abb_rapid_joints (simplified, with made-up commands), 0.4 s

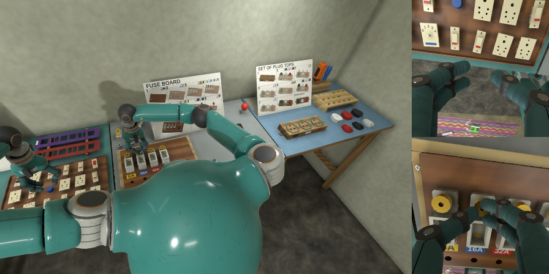R joints 91 8 -69 66 -101 91 -25, 445 117 72, 1 -1 -100, 17 -99 1, 3, tips 0 -11 146, 12 8 146, -12 10 146. L joints 73 115 -70 125 -74 77 -58, 297 436 173, 0 0 -100, 9 -100 0, 25, tips 0 22 145, 12 -21 146, -12 -21 146. Torso joints 486. Base. Camera -252 89 856, 63 -28 -72, -35 -93 6
T_ROB_R: MoveAbsJ [90.6,8.1,-69.4,65.8,-101.0,90.9,-25.3], v10, fine, tool0;
T_ROB_R: g_MoveTo 2.7;
T_ROB_R: Set_thumb [0.0,-10.7,145.8];
T_ROB_R: Set_index [11.5,8.4,146.1];
T_ROB_R: Set_middle [-11.5,9.8,146.0];
T_ROB_L: MoveAbsJ [73.3,115.2,-69.8,124.5,-74.0,77.4,-58.1], v10, fine, tool0;
T_ROB_L: g_MoveTo 25.0;
T_ROB_L: Set_thumb [0.0,21.6,145.2];
T_ROB_L: Set_index [11.5,-20.6,146.4];
T_ROB_L: Set_middle [-11.5,-20.5,146.4];
Set_torso [486.1];
Set_base [0.0,0.0,0.0];

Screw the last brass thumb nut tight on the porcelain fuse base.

T_ROB_R: MoveAbsJ [88.4,7.2,-66.0,65.1,-104.7,92.9,26.8], v40, fine, tool0;
T_ROB_R: g_MoveTo 4.5;
T_ROB_R: Set_thumb [0.0,-10.9,145.8];
T_ROB_R: Set_index [11.5,11.4,147.1];
T_ROB_R: Set_middle [-11.5,10.5,147.2];
T_ROB_L: MoveAbsJ [73.5,115.5,-69.6,124.6,-73.8,77.5,-58.3], v10, fine, tool0;
T_ROB_L: g_MoveTo 25.3;
T_ROB_L: Set_thumb [0.0,21.8,145.3];
T_ROB_L: Set_index [11.5,-20.3,146.3];
T_ROB_L: Set_middle [-11.5,-20.2,146.3];
Set_torso [484.9];
Set_base [0.1,-0.1,0.0];
